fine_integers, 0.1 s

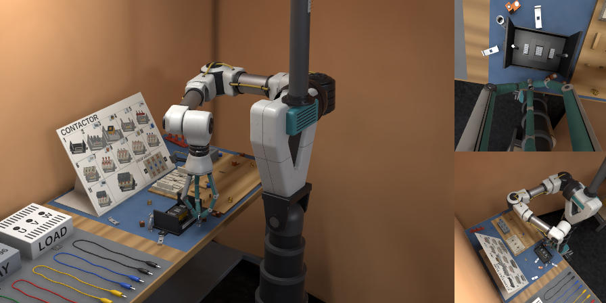R 251 95 878, 0 0 -100, -25 -97 0, 10, tips 0 -10 199, 11 6 199, -10 5 199. Base. Camera -804 1457 1886, 52 -74 -42, -81 -58 2
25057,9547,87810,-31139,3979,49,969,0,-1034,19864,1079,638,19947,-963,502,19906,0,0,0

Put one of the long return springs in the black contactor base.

28499,7508,91223,-31381,2121,-20,0,0,-493,19729,207,111,19584,-171,64,19585,-2,-6,0
